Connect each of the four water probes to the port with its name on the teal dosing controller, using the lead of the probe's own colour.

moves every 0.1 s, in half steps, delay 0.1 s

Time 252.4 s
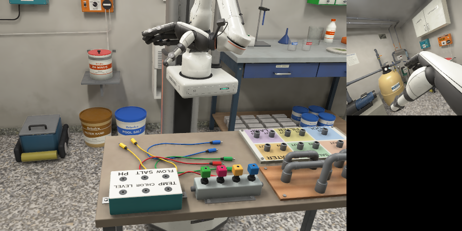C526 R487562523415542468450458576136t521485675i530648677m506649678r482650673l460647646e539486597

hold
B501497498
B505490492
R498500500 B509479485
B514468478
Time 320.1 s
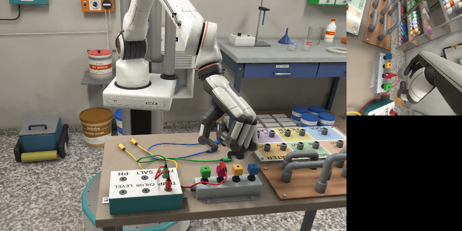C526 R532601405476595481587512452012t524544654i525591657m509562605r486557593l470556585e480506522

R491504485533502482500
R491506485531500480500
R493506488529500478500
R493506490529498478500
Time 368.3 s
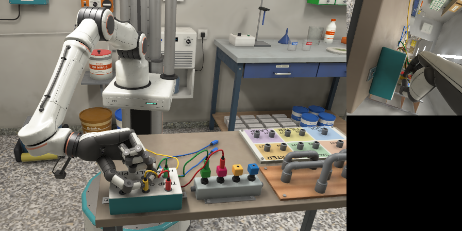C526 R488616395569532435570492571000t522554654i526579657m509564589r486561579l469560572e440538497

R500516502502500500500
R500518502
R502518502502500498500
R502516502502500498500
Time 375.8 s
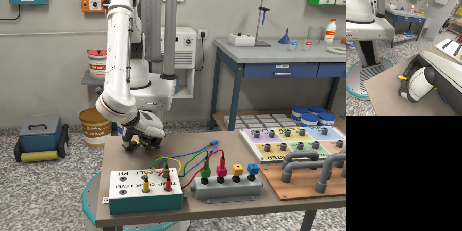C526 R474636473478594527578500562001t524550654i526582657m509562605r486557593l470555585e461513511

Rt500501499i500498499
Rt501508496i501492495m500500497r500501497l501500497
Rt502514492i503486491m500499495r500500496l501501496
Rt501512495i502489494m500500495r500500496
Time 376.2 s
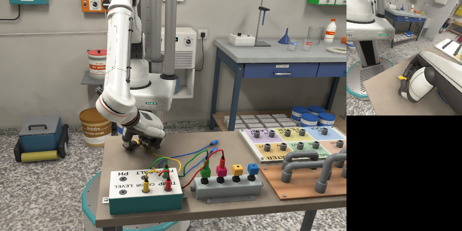C526 R474636473478594527578500562000t524551654i526580656m509562603r486557592l470556583e461513511

Rt501508497i501493497m500500495r499500496l501501496
Rt501507497i500494498m500500496r499500496
Rt502507497m500500496r500501496l500501497
Rm500500496r500501496l500501497
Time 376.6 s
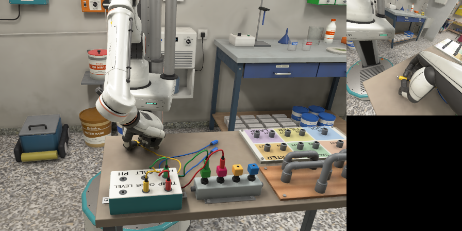C526 R474636473478594527578500562000t524551654i526579655m509561597r486557586l470557578e461513511

R498496502m500500496r500501496l500501497
R500480502496500498500m500500496r500501496l500501497
R502460502492502498500
R506446496487504491500t501508497m500501497r499502498l500501497
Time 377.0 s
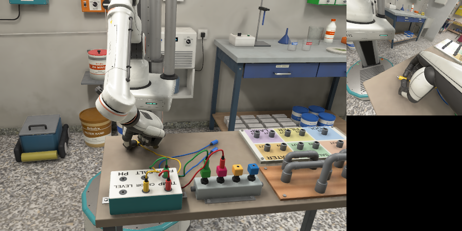C526 R474634473479594526578501562000t524551654i526579656m509562592r486558582l469558574e461509514

R513446491485508483500
R513460489486514475500t501509496i501492497m500502498r499502499
R513478491488516471500t502511495i502490496r500502499
R513486491488518469500t502513494i502489494m500501500
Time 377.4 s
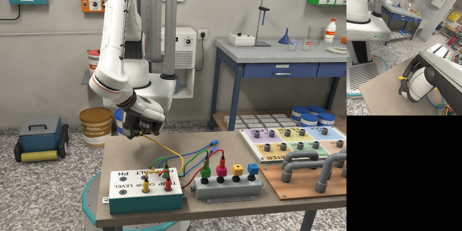C526 R478624470494599516583496556000t524552654i526579656m509563589r485560580l469559572e457503522

R515488491488520469500t503515493i503487493
R513488491488520471500t503516492i503486492
R515490489488520471500t503518491i503484491
R517490489486522473500t502516492i502485492
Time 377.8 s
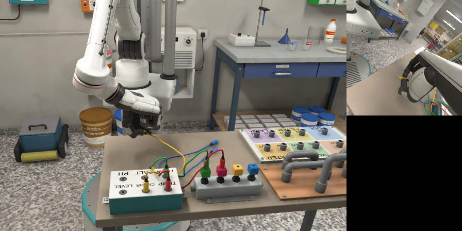C526 R482622467517598506588482545000t525552654i527579656m509564589r486561580l469559572e452500525

R519490489484522473500t501513494i501488494m500500499
R521488489484522473500t502515492i501486492
R523488487482524475500t502517491i502485491
R525488486481524477500i503484491m500500501
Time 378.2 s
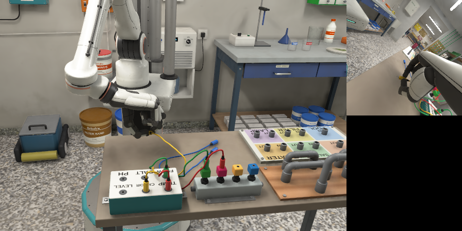C526 R488619463535593490589470533000t524552654i526579656m509564588r486561580l469559572e449498529

R527486484479524479500t503516492i503485492
R531484482477524481500t503514493i503487493
R537486482477524483500t503516492i503485492
R541484481475524484500t503517491i503484491
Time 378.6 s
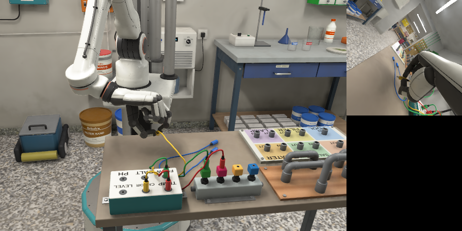C526 R495616457545584469589461522000t525552654i527579657m509564589r486561580l469559572e450495533

R542482477473524488500
R546480475470524492500i501484490
R552480473470522494500t502518490
R554478471470522498500
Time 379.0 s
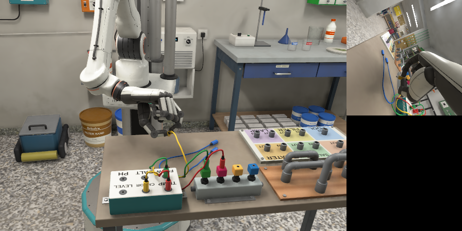C526 R504612450542572445590458514000t525552655i532578656m509564589r486561580l469559572e454493537

R556478469468522502500
R560476468468520506500
R564474466467520508500
R571470462469518510500
